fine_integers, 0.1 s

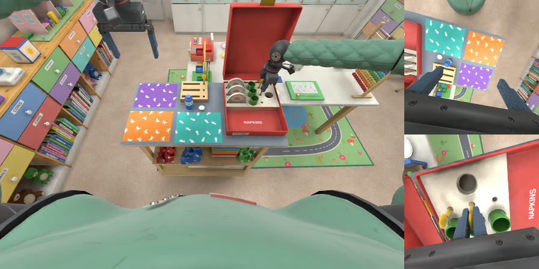R 754 -331 847, 0 0 -100, -100 1 0, 8. L 579 202 1163, 0 0 -100, 0 100 0, 110. Base. Head 0 60. Camera 129 -1 1454, 49 0 -87, 0 -100 0
75424,-33077,84651,-22012,22336,-20,821,57862,20182,116257,-7,31395,5,11000,0,0,0,-2,10513

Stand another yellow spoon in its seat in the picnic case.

75428,-33079,83837,-22014,22328,-28,701,57852,20184,116256,-7,31395,-5,11000,1,0,-3,-4,10512
